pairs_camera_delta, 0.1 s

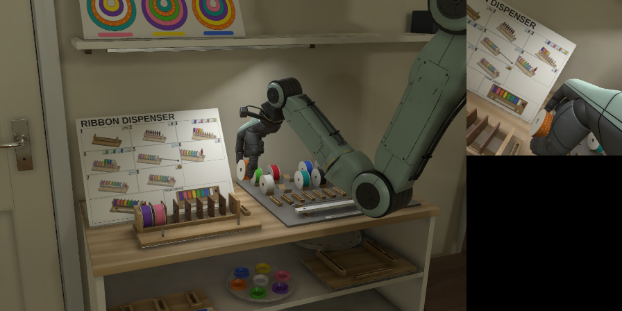R 34 34 1350, -14 96 23, -35 -26 90, 34, tips 20 20 149, 20 92 150, 8 54 76, -13 51 68. Base. Camera 542, 0 -96 -28

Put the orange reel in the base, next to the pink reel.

position x=-45 y=+7 z=-27 rotation rx=-0.1 ry=-0.2 rz=+0.2 grip=-16 thumb thumb_x=+1 thumb_y=+13 thumb_z=-2 index index_x=+1 index_y=-13 index_z=-2 middle middle_x=+0 middle_y=+0 middle_z=+0 ring ring_x=+0 ring_y=+0 ring_z=+0 | base forward=+0 left=+0 turn_left=+0.0
